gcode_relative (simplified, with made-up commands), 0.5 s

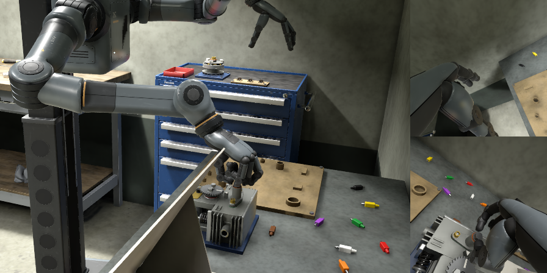R 530 -509 107, 4 0 -100, 94 -33 4, 6, tips 17 30 107, 25 62 109, 6 44 65, -13 41 58. L 606 -12 362, 0 0 -100, -100 0 0, 96, tips 17 13 122, 29 -106 123, 6 -107 125, -18 -107 121. Base. Camera 524 -1417 522, -7 95 -32, 99 9 4

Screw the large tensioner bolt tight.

T1 G91 G1 X1.3 Y0.2 Z-0.2 A-0.2 B0.4 C46.2 S5.6
T1 M100 (thumb) 0.5 1.5 0.0
T1 M100 (index) 0.2 -1.1 0.0
T1 M100 (middle) 0.0 -0.2 7.3
T1 M100 (ring) 0.1 -0.6 5.7
